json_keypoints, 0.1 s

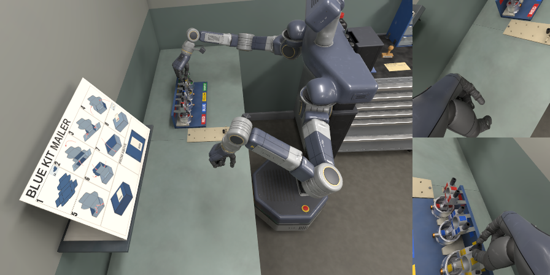R 649 -256 171, 1 2 -100, 70 71 2, 1, tips 15 35 125, 16 59 126, 7 44 66, -10 41 59, -22 40 54. L 419 372 241, -24 11 -96, -88 40 26, 12, tips 15 -27 124, 15 -65 125, 7 -43 74, -10 -40 66, -22 -39 60. Base. Camera 408 928 1074, 9 -64 -77, -100 -3 -9
{"right": {"points": [646.8, -257.7, 290.7, 641.2, -263.2, 170.5, 656.0, -248.1, 170.9], "thumb": [15.2, 35.4, 124.6], "index": [15.9, 59.1, 126.0], "middle": [6.8, 44.1, 66.3], "ring": [-10.3, 40.8, 59.4], "little": [-21.6, 40.2, 53.7]}, "left": {"points": [447.8, 359.2, 357.3, 404.9, 378.5, 245.7, 433.0, 365.6, 237.3], "thumb": [14.9, -27.3, 124.0], "index": [15.5, -65.5, 125.1], "middle": [6.6, -43.2, 73.9], "ring": [-9.7, -40.2, 65.8], "little": [-21.5, -38.9, 59.6]}, "base": [0.0, 0.0, 0.000]}

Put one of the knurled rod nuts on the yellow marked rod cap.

{"right": {"points": [647.2, -257.5, 290.7, 641.8, -262.6, 170.5, 655.9, -248.4, 170.9], "thumb": [15.2, 42.9, 122.8], "index": [16.6, 51.4, 123.5], "middle": [6.7, 44.1, 66.1], "ring": [-10.5, 41.1, 59.4], "little": [-21.1, 40.2, 53.6]}, "left": {"points": [448.1, 358.8, 357.2, 405.4, 378.1, 245.6, 433.1, 365.4, 237.2], "thumb": [14.7, -27.2, 124.0], "index": [14.5, -65.6, 124.8], "middle": [6.5, -43.2, 73.9], "ring": [-9.8, -40.3, 65.9], "little": [-21.3, -38.8, 59.6]}, "base": [-0.2, 0.0, 0.000]}
